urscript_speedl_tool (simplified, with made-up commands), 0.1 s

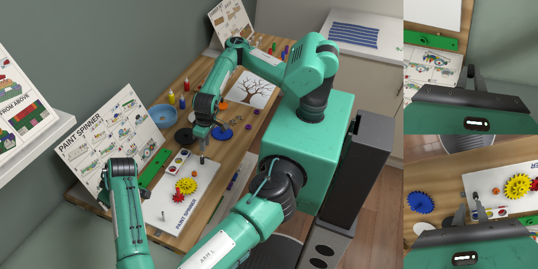R 6 941 947, -1 100 0, -44 0 -90, 27. L -298 896 647, -35 92 17, -43 0 -90, 17. Base. Camera 1050, 0 68 73, 100 0 0

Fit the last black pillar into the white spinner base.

right: speedl(in_tool([0.013, -0.238, -0.038, 0.01, 0.03, -0.03]), a=5)
right: rq_move(149)
left: speedl(in_tool([0.000, -0.005, -0.002, 0.00, 0.00, 0.00]), a=5)
left: rq_move(255)
set_base([0.000, 0.000, 0.00])
